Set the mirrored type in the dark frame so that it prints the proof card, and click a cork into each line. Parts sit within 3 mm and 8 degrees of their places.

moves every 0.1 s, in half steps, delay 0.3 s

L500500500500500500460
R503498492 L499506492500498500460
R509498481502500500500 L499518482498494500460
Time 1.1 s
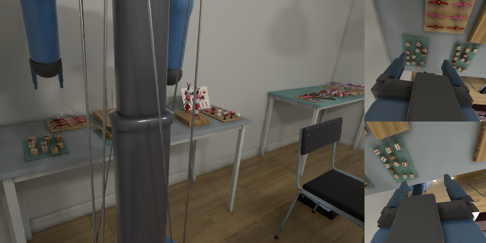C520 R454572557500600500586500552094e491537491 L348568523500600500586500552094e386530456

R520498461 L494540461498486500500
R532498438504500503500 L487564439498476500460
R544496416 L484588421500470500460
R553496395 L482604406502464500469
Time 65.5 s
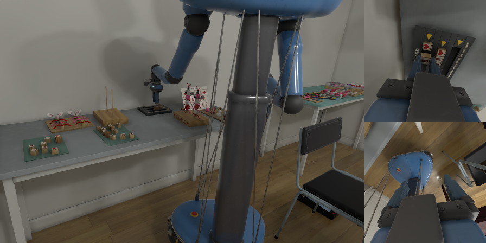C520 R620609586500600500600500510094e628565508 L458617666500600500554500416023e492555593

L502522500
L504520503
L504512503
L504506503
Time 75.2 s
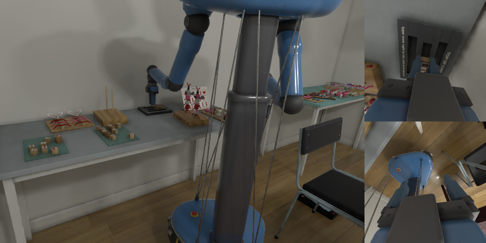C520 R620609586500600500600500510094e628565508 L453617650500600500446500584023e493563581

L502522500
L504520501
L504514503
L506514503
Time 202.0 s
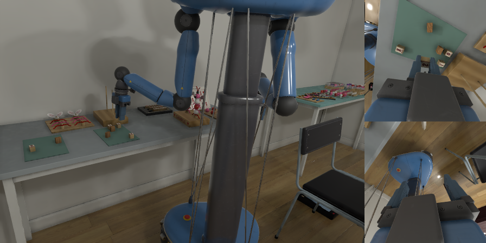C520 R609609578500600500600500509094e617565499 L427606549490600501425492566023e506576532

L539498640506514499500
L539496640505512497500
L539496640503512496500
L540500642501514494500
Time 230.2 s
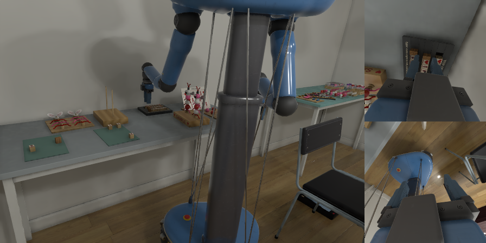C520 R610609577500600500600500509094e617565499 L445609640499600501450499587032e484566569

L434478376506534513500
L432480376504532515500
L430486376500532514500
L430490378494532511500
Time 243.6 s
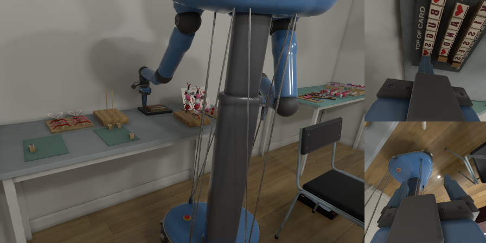C520 R610609577500600500600500509094e617565499 L439620654499600501554501416000e477554585

L502474500
L510448504
L519428509
L535418520
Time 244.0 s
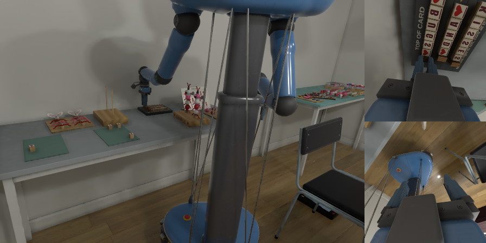C520 R609609578500600500600500509094e617565499 L439619654500600500554500416027e477555584

L546418529
L544434529
L537452522
L526468514
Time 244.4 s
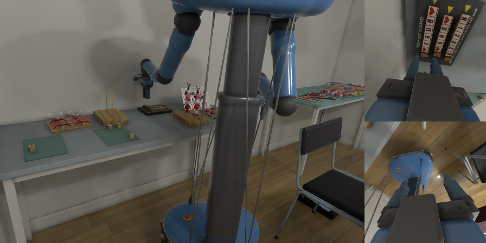C520 R609609577500600500600500509094e617565499 L445602657500600500554500416032e480554586

L515480508
hold
hold
hold
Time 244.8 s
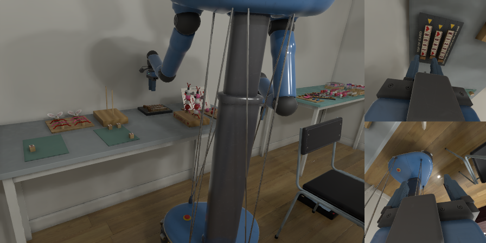C520 R609609578500600500600500509094e617565499 L452593661500600500554500416032e482552590

L500500500
hold
hold
hold
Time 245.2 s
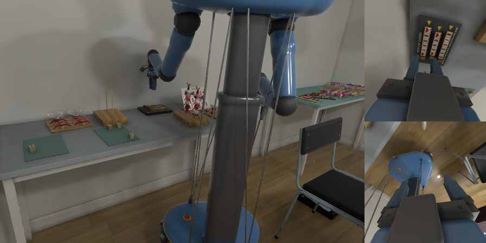C520 R609609578500600500600500509094e617565499 L452592662500600500554500416032e482552590

hold
hold
hold
hold
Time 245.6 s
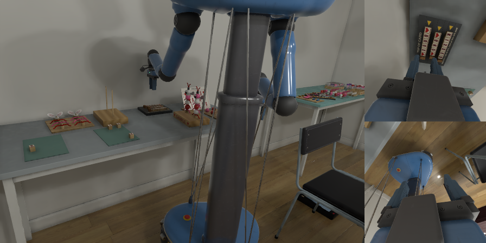C520 R609609577500600500600500509094e617565499 L452592662500600500554500416032e482552590

hold
hold
hold
hold
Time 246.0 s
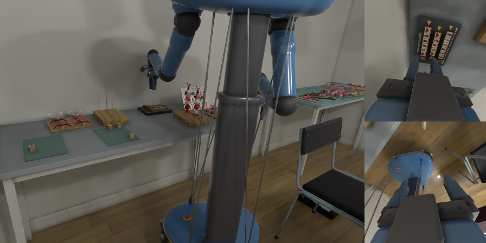C520 R609609578500600500600500509094e617565499 L452592662500600500554500416032e482552590

done
